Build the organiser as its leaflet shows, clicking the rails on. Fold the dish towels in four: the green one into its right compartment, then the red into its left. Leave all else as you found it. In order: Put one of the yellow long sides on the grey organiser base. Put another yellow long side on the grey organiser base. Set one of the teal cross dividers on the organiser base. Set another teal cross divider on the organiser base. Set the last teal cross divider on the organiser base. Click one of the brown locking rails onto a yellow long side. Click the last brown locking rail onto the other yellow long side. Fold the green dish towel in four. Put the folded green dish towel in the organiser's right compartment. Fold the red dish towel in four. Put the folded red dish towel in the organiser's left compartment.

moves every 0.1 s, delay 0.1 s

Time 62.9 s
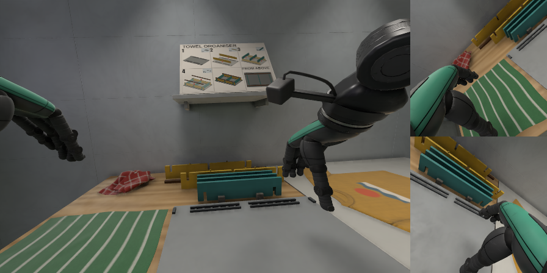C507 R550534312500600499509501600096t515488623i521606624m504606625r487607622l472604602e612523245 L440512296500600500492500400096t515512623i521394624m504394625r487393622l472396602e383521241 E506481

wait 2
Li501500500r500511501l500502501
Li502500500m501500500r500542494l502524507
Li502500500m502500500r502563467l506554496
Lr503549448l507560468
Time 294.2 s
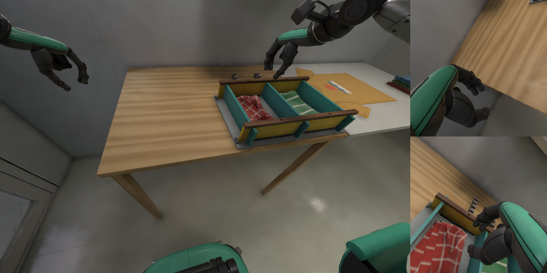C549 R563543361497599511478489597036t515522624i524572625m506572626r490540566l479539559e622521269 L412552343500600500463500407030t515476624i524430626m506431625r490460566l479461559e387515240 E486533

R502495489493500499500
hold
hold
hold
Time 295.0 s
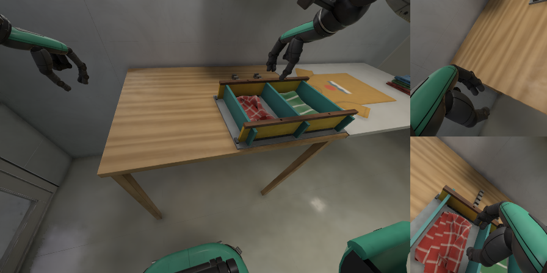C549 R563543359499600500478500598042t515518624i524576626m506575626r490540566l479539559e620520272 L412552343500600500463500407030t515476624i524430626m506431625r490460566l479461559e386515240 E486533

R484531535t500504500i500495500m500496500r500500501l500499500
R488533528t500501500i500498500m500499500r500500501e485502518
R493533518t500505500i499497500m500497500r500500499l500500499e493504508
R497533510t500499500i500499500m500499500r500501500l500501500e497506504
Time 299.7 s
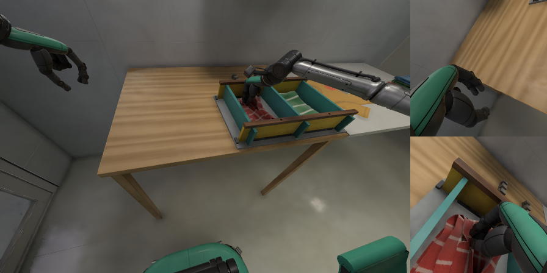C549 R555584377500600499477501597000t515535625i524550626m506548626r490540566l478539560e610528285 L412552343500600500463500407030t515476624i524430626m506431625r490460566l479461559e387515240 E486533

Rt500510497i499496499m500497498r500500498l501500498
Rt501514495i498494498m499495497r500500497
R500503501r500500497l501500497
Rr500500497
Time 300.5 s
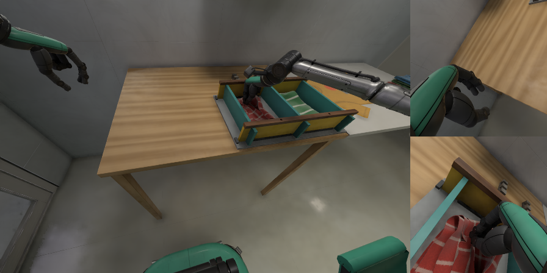C549 R555584377500600499477501597000t515539624i523546624m506546624r490540560l479539555e610528285 L412552343500600500463500407030t515476624i524430626m506431625r490460566l479461559e387515240 E486533

R501494500r500501497l500501498
R501488500l500501498
R501477498
R501469495r499501499l500501499
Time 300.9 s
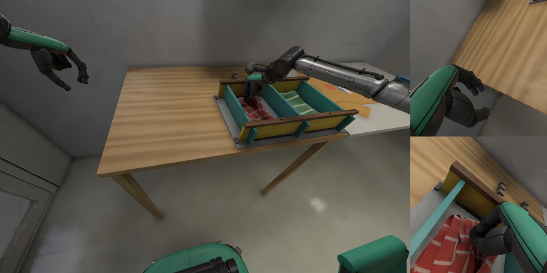C549 R556581376500600499477502597000t515540624i523546624m506546624r490541557l479540552e610527284 L412552343500600500463500407030t515476624i524430626m506431625r490460566l479461559e386514240 E486533

R504469486497500499500l500501499
R506476475492500498500r500501499l500501499
R508484465489500497500r500502499
R509491459488500497500i499499499m500499498
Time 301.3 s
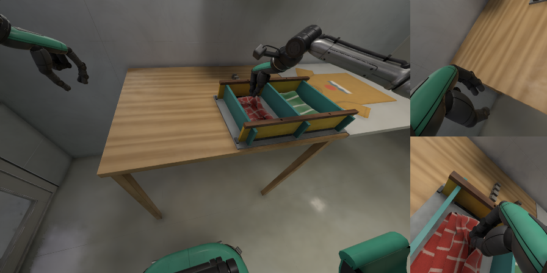C549 R557569369502600492478508597000t515540624i523546624m506546624r490542556l478542551e613525282 L412552343500600500463500407030t515476624i524430626m506431625r490460566l479461559e387514240 E486533

R510495456487500497500
R510495457487500497500e510496487
R508496465489500497500t502507498i500500499m500499499r500501499l500501499e507496490
R506497474491500498500t501503499i500502500m500501500r500500501l500500501e505498493
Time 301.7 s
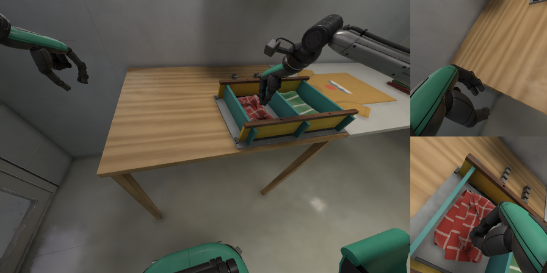C549 R561567351506597476479525594000t514540624i523546624m506548624r490543556l478542551e618524276 L412552343500600500463500407030t515476624i524430626m506431625r490460566l479461559e386514240 E486533

R504498486t501502499i501503500r500499502l501499502
Rr500498503l501498503
Rr500499503
Rl500500502
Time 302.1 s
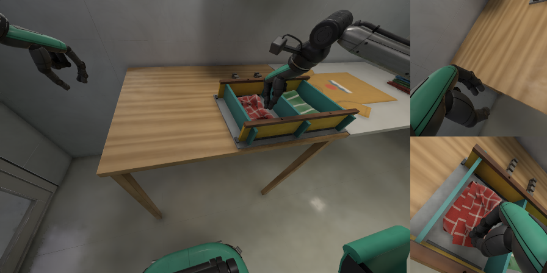C549 R563566346507595470479531593000t514539624i523547624m506549624r490542558l479540553e619523273 L412552343500600500463500407030t515476624i524430626m506431625r490460566l479461559e386514240 E486533

R500501499l500500501
R500505497r500500501
R501510494501500500500
R502517491502500500500
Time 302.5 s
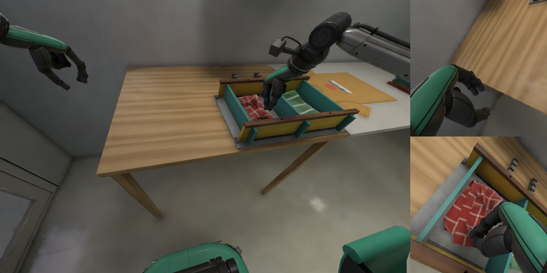C549 R563567345507595470479531593000t514539623i523547624m506549624r490542560l478540554e620523273 L412552343500600500463500407030t515476624i524430626m506431625r490460566l479461559e387514240 E486533

R502523488502500501500
R502524490
R501522493
R500520497501500500500t501502499
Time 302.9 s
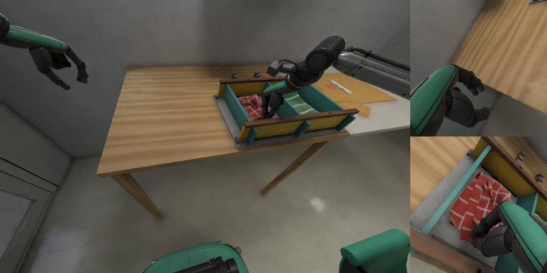C549 R563576341506596472479528593000t514539623i523547624m506549624r490542560l478540554e622526269 L412552343500600500463500407030t515476624i524430626m506431625r490460566l479461559e386514240 E486533

R500518498
R500514499
R500511498t501506498i500499499m500495499
R500506499t502510497i499497498m500493498r500500499l500500499
